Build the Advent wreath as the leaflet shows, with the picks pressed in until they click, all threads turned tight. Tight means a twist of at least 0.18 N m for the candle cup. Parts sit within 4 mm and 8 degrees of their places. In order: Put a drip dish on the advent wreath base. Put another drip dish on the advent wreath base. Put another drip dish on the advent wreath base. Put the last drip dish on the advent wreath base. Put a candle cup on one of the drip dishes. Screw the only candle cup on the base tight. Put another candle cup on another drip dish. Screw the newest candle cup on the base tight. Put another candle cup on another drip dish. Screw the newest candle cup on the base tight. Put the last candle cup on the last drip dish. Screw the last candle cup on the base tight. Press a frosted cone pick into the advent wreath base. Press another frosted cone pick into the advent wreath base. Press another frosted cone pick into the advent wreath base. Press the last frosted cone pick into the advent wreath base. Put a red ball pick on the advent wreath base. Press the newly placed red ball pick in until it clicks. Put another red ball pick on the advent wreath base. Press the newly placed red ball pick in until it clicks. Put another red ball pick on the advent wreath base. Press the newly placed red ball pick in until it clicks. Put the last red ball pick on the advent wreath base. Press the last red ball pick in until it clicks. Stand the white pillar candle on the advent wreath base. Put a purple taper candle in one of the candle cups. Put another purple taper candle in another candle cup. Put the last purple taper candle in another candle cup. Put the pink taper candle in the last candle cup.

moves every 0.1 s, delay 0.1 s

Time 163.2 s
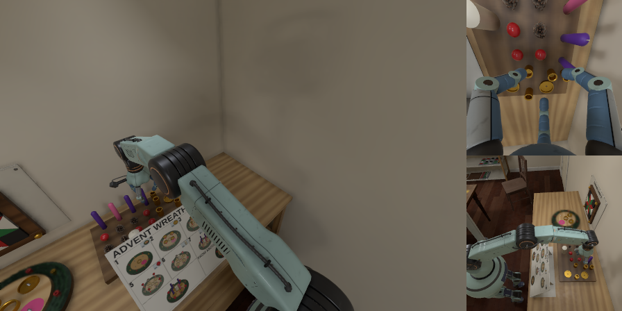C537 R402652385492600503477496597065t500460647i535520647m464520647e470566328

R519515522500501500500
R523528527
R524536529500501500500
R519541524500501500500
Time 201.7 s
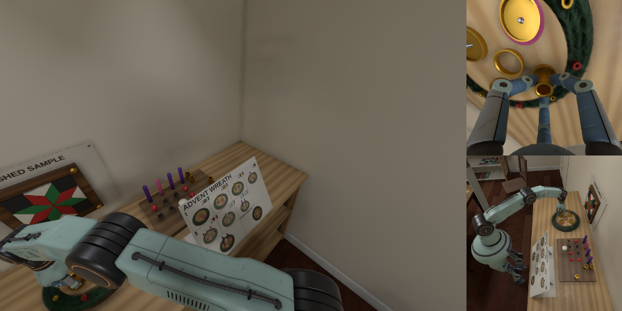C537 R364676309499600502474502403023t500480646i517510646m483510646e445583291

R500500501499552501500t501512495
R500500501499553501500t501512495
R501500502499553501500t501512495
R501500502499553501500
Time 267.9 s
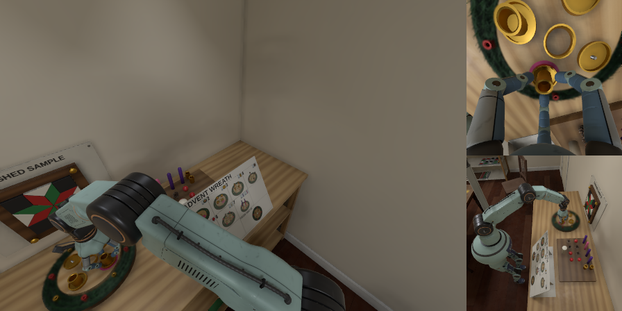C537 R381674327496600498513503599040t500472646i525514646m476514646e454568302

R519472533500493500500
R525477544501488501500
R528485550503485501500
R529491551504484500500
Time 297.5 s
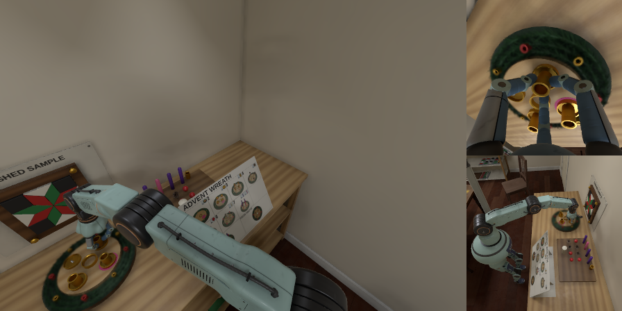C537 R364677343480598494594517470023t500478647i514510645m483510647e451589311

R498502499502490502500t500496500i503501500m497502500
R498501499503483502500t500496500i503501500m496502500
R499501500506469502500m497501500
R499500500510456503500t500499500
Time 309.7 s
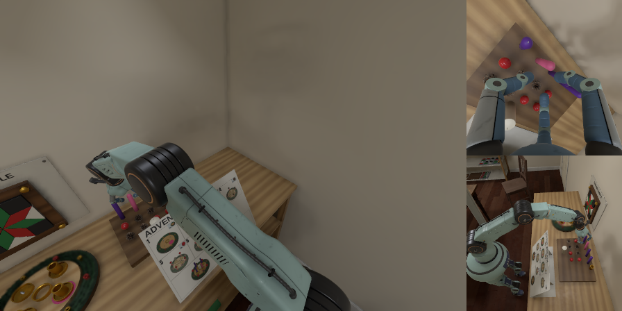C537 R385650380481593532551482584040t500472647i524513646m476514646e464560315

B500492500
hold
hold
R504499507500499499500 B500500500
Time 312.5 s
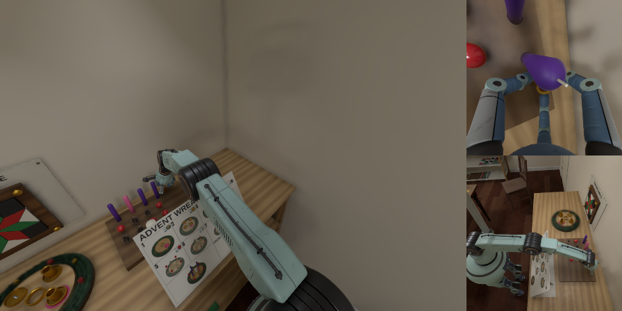C537 R406679417466593516494482598040t500472647i524513646m476514646e477589343

hold
R500500500
hold
R500499500
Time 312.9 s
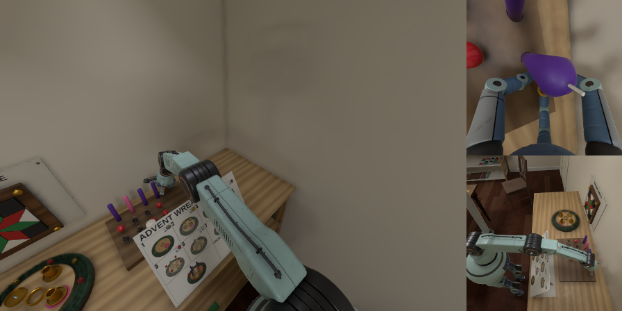C537 R406681418466593515494481598040t500472647i524513646m476514646e477591344

R500492500
R500483500
R500474499
R500470499
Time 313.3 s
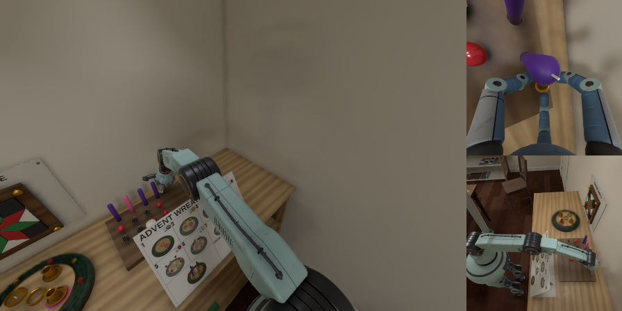C537 R406676418466593516494481598040t500472647i524513646m476514646e477589343

R500472500
R500480500
R500490500
hold
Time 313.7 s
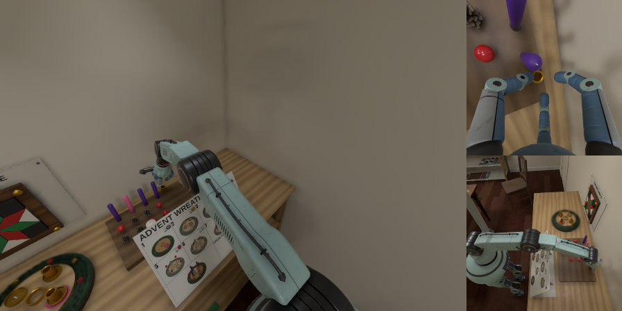C537 R406665417466593516494481598040t500472647i524513646m476514646e478581342

hold
R500510500
R500520500
R500528501
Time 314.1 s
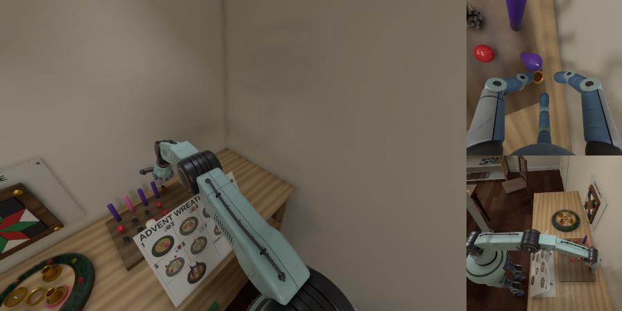C537 R406669417466593515494481598040t500472647i524513646m476514646e478584343

R500529501
R500526500
R500519500
R500510500
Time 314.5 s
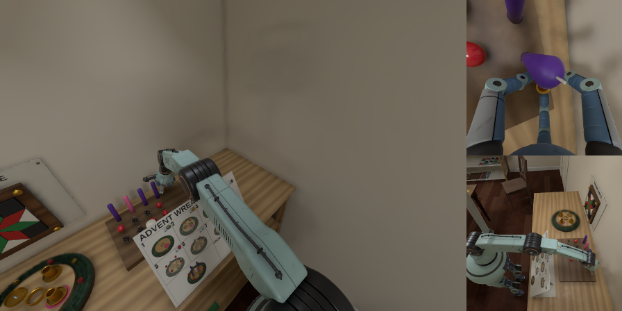C537 R406679418466593515494482598040t500472647i524513646m476514646e477590343

hold
hold
R500492499
R500483499
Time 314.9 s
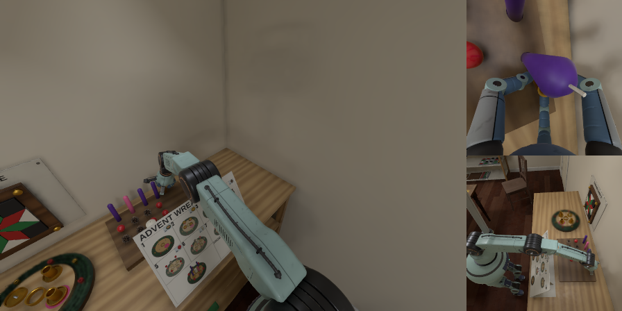C537 R406681418466593515494481598040t500472647i524513646m476514646e477592344

R500473500
R501469500
R501473500
R500480500
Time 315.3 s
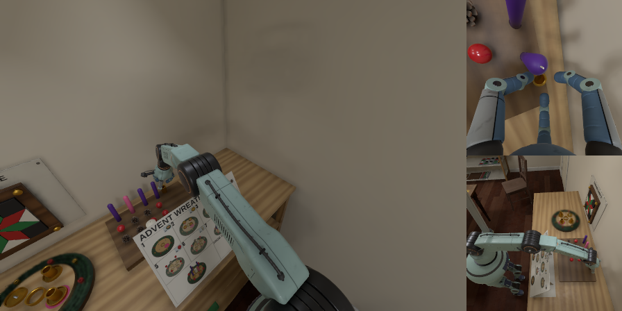C537 R406668418466593516494481598040t500472647i524513646m476514646e478582342

R500490500
hold
R500500500
hold
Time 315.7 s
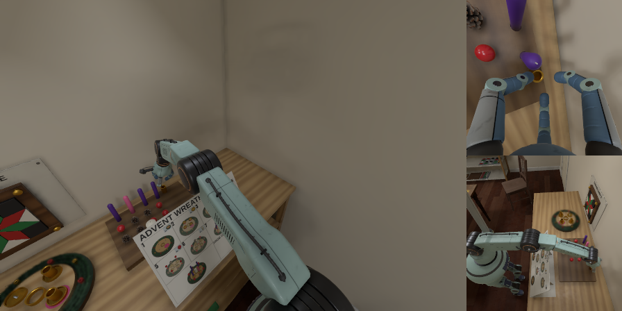C537 R406665418466593515494481598040t500472647i524513646m476514646e478581342

R499501500
R499510500
R499519500
R499526500
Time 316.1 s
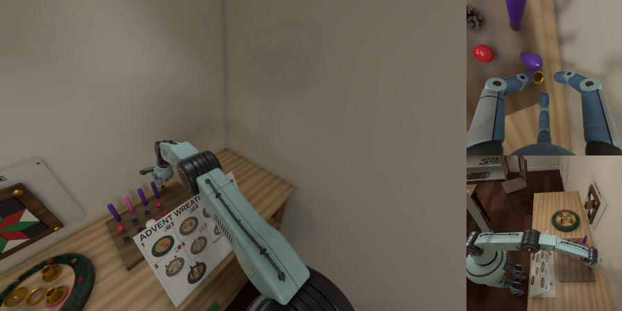C537 R406668418466593515494482598040t500472647i524513646m476514646e478582342

R500529500
R500526500
R500518501
R500510500
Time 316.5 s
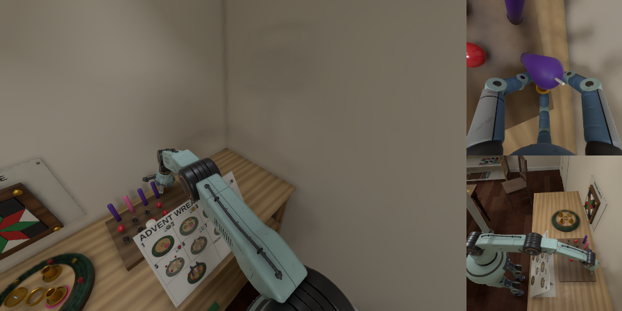C537 R406679418466593515494482598040t500472647i524513646m476514646e477590343

hold
hold
R500492500
R500483500
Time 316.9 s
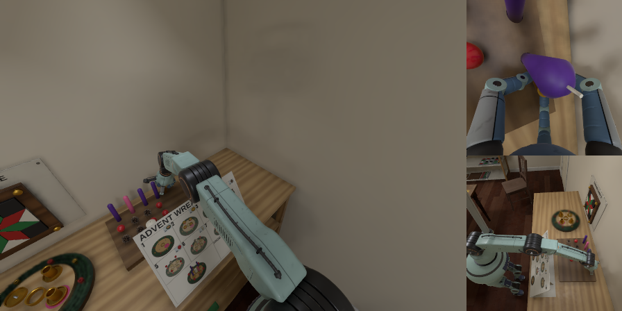C537 R406680418466593515494481598040t500472647i524513646m476514646e477591343

R501473500
R501470499
R500472500
R500480500
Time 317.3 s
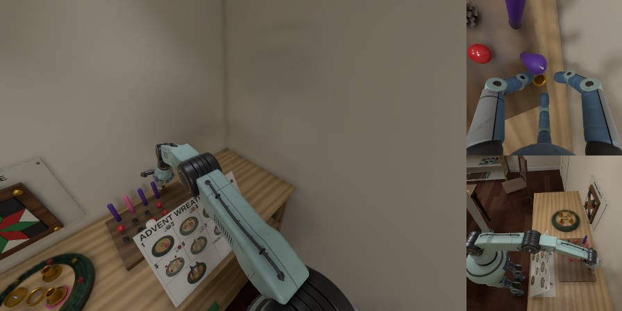C537 R406669418466593516494481598040t500472647i524513646m476514646e478584343

R500490500
hold
hold
R500510500
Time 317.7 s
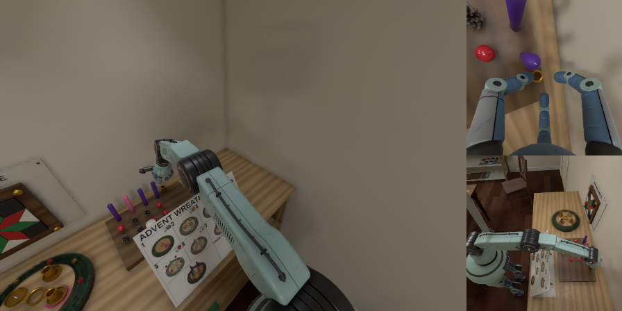C537 R406665418466593515494481598040t500472647i524513646m476514646e478581342

R500521500
R499528501
R499529501
R500526500
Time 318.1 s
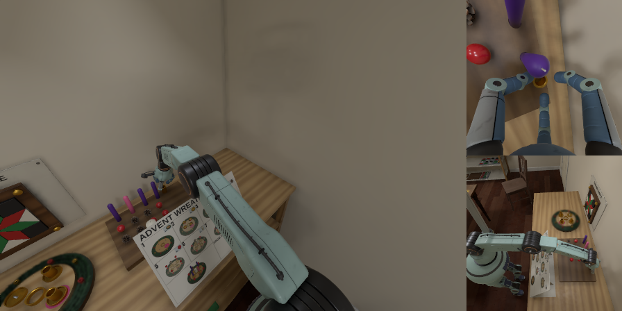C537 R406674418466593515494482598040t500472647i524513646m476514646e478586343

R500519500
R500510500
hold
R500500500
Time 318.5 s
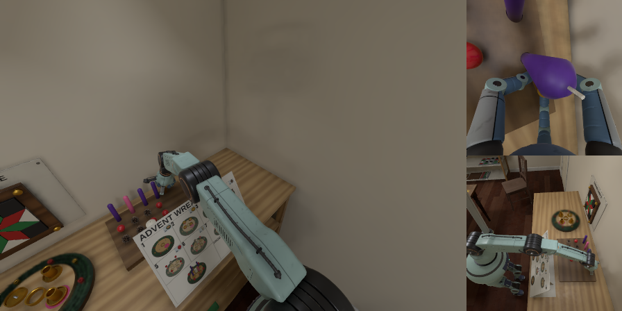C537 R406681418466593515494481598040t500472647i524513646m476514646e477592344

hold
R500499500
R500492500
R500484500
R501474499
R501469499
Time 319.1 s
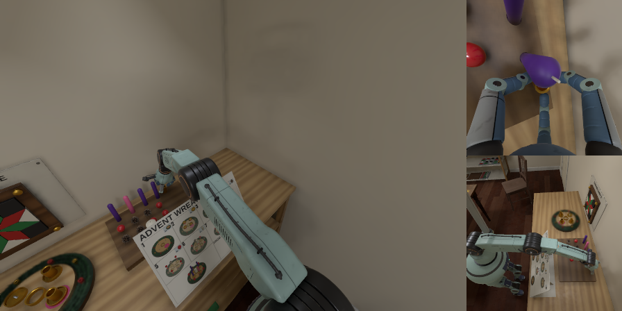C537 R406675417466593515494481598040t500472647i524513646m476514646e477587343

R500471500
R500481500
R500490500
hold
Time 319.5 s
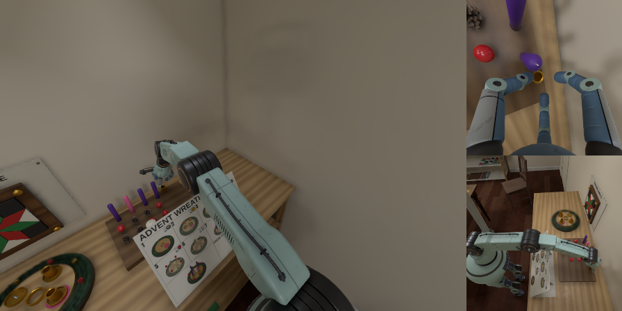C537 R406666418466593515494481598040t500472647i524513646m476514646e478582342

hold
hold
R500510500
R500520500
R500527500
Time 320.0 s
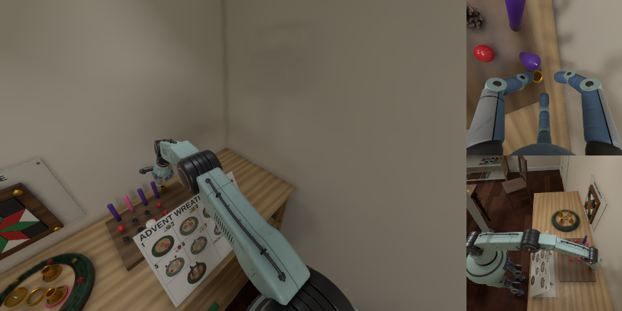C537 R406667418466593515494481598040t500472647i524513646m476514646e478582342

R500529500
R500525500
R500519500
R500510500
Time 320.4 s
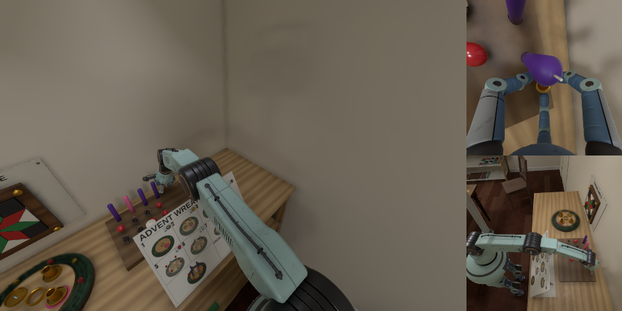C537 R406678417466593515494482598040t500472647i524513646m476514646e477590343

hold
hold
R500492500
R500483500
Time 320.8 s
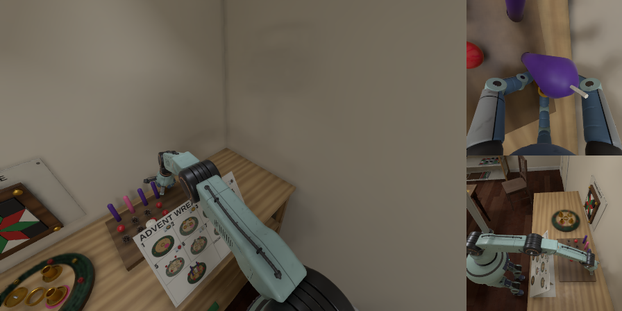C537 R406681418466593515494481598040t500472647i524513646m476514646e477591344

R500473500
R500469500
R500473500
R500481500
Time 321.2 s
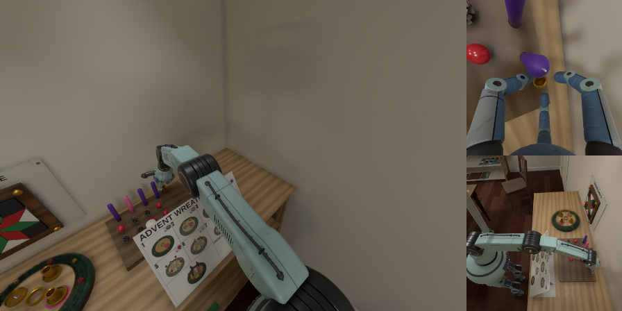C537 R406671418466593516494481598040t500472647i524513646m476514646e478584343

R500490500
R500496500
hold
hold
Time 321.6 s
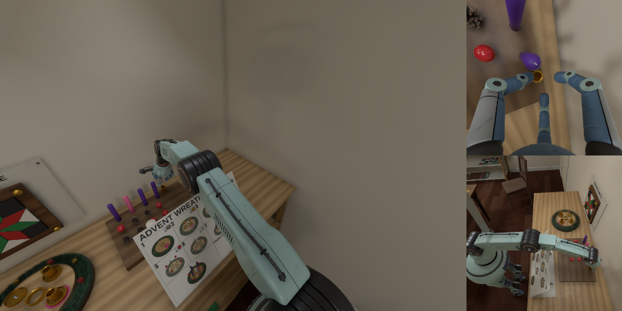C537 R406666418466593515494481598040t500472647i524513646m476514646e478581342

R500509500
R500519500
R499527500
R499529500
